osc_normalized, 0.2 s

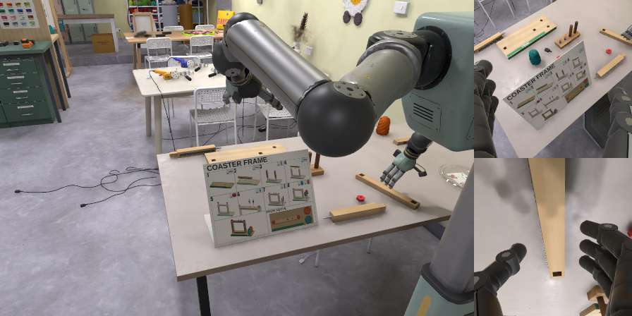R 448 -261 818, 26 9 -96, -32 95 1, 61, tips 0 -40 145, 23 39 146, 0 39 146, -23 39 146. L 319 453 1295, 62 -46 -64, -66 -75 -10, 126, tips 0 76 145, 23 -74 147, 0 -74 147, -23 -74 147. Base. Camera -496 748 1594, 83 -26 -49, -29 -96 1

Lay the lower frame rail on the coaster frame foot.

[0.059, 0.008, -0.167, 0.000, 0.000, 0.000, 0.10, 0.000, -0.016, 0.000, 0.000, 0.011, 0.000, 0.000, 0.011, 0.000, 0.000, 0.011, 0.000, 0.000, 0.000, 0.000, 0.000, 0.000, 0.000, -1.00, 0.000, 0.000, 0.000, 0.000, 0.000, 0.000, 0.000, 0.000, 0.000, 0.000, 0.000, 0.000, 0.000, 0.000, 0.000]
